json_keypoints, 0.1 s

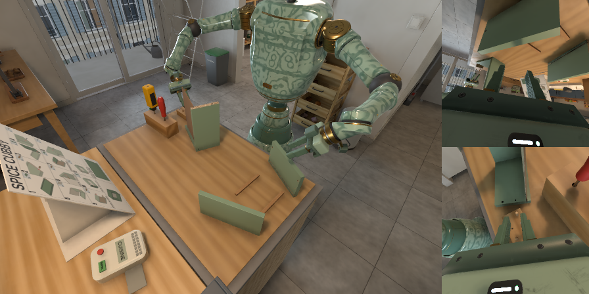R 536 -238 101, 19 68 -71, 96 -28 -1, 22. L 551 390 193, 29 -62 -73, 91 42 1, 44. Base. Camera 1095 596 704, -51 -52 -68, -71 70 -1
{"right": {"points": [513.0, -319.7, 185.6, 515.8, -232.3, 100.8, 556.5, -244.1, 100.5]}, "left": {"points": [515.6, 464.1, 280.6, 579.8, 403.2, 193.5, 521.8, 376.6, 192.7]}, "base": [0.0, 0.0, 0.000]}

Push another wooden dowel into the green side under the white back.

{"right": {"points": [518.7, -303.1, 172.0, 521.5, -215.7, 87.0, 562.2, -227.6, 86.7]}, "left": {"points": [515.8, 464.2, 280.4, 580.0, 403.4, 193.2, 522.0, 376.7, 192.5]}, "base": [0.0, 0.1, 0.000]}
